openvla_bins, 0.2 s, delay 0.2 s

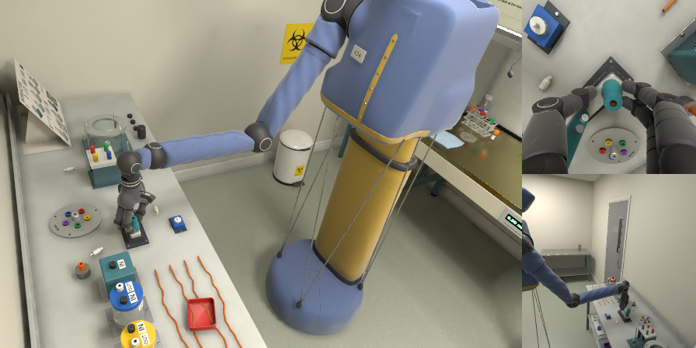R -452 171 1386, -14 78 61, -36 53 -77, 39, tips 0 -31 176, 15 30 178, -15 30 178. Base. Camera 1137, 14 -77 -62

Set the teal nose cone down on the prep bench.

129 128 128 117 188 176 66 128 128 128 128 128 128 128 128 128 128 128 128
